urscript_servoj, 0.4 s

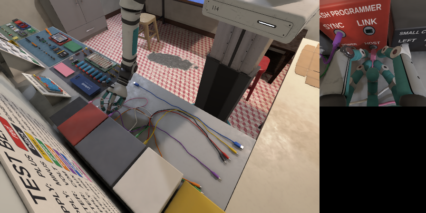R joints 42 87 81 -65 -50 168, 623 -264 42, 80 22 -55, -37 -55 -75, 23, tips 0 -29 147, 27 -9 146, 5 7 147, 12 -17 93, -8 -3 147. Torso joints 940. Base. Camera 733 250 669, -40 -45 -80, -72 70 -3
servoj([0.7250, 1.5147, 1.4066, -1.1351, -0.8808, 2.9333])
rq_move(218)
set_thumb([0.000, -0.029, 0.147])
set_index([0.027, -0.009, 0.146])
set_middle([0.005, 0.007, 0.147])
set_ring([0.012, -0.017, 0.093])
set_little([-0.008, -0.003, 0.147])
set_torso([0.940])
set_base([0.000, 0.000, 0.0000])

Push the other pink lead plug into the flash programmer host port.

servoj([0.7172, 1.5170, 1.3999, -1.1298, -0.8772, 2.9367])
rq_move(220)
set_middle([0.004, 0.005, 0.146])
set_little([-0.006, -0.002, 0.145])
